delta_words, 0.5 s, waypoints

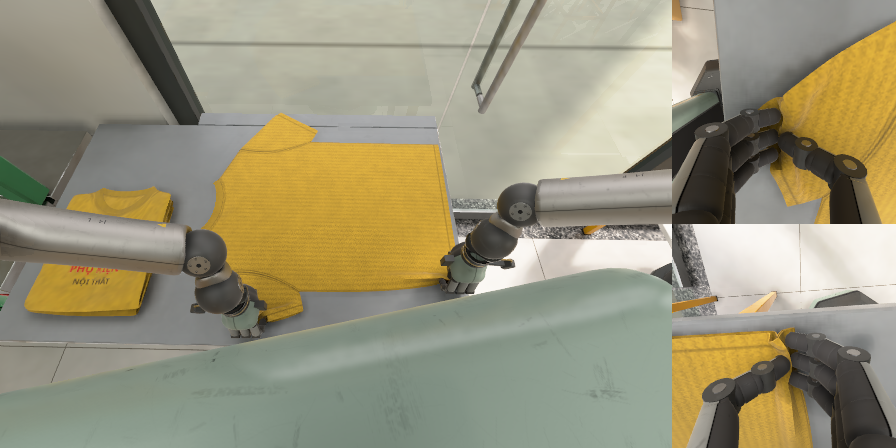R 291 736 237, 0 100 0, -1 0 -100, 0, tips 0 -3 137, 23 11 143, 0 13 144, -23 11 143. L -197 737 141, 0 100 1, 0 -1 100, 0, tips 0 4 136, 23 -12 143, 0 -12 143, -23 -12 143. Base. Head -11 62. Camera 753, 0 88 47, 100 0 0

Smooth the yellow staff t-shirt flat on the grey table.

R away 5 open 4t500493506i500501502m500498501r500501502 L right 1 away 5 tipaway 0 open 13t500513509i500496504m500496504r500496504 E501500
